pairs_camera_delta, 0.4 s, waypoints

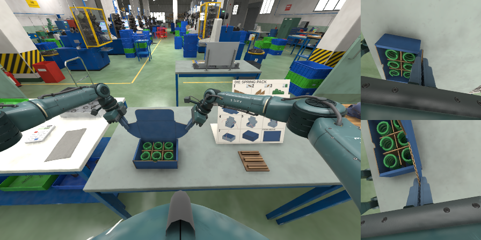R 40 38 631, -48 67 57, 2 -64 77, 2. L -279 34 631, 29 74 60, 5 -64 77, 2. Base. Head 0 40. Camera 606, 0 -76 -65

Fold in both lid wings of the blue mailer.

R: position x=-5 y=+11 z=-13 rotation rx=+0.3 ry=+13.4 rz=+11.2 grip=-2 | L: position x=+3 y=+11 z=-13 rotation rx=+0.2 ry=-13.0 rz=-10.8 grip=-2 | base forward=+0 left=+0 turn_left=+0.0
